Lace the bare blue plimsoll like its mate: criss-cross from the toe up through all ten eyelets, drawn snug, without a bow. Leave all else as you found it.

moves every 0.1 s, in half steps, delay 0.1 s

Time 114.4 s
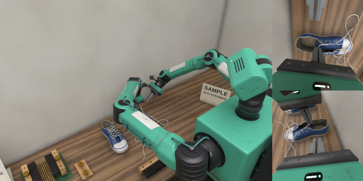C536 R516743551439568460445500584007e612650529 L500744534504600503554500416002e487668441

R500498498500500500497
L502500498
hold
hold
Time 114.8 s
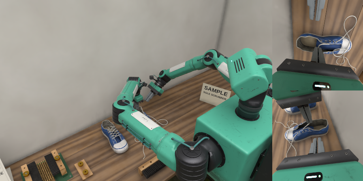C536 R516743551439568459445500583004e612650529 L500744534505600503554500416002e487668441

hold
hold
hold
L499500496
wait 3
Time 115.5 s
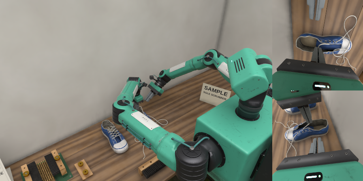C536 R516743551438568460445500583004e612650529 L500744533505600503554500416002e486668441

R519486494502504502500
R538472488506510507500
R559454481507516515500
R573444477506518521500
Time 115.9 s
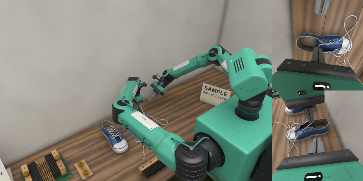C536 R521739550434566465449495586004e619645531 L500744534505600503554500416002e486668441

R577438476505520525500e639472518
R576438474505520525500e641488509
R576440474505520523500e643502501
R572442475505520523500e640522493
